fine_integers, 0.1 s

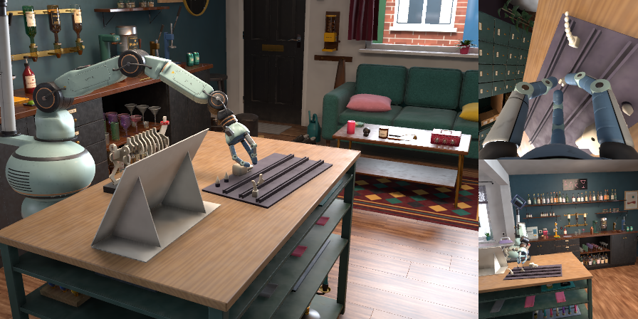R 114 -810 108, -16 -64 -75, 18 73 -66, 19, tips 0 -10 147, 19 10 146, -18 10 147. Base. Camera -1413 -1530 683, 85 43 -32, 45 -89 0
11371,-81018,10847,-3421,-28412,10737,1867,0,-986,14677,1871,1037,14650,-1805,1028,14685,0,0,0

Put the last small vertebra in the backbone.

12437,-83679,9257,-2061,-28756,11067,1852,0,-987,14633,1868,1027,14654,-1798,1018,14688,-4,2,0
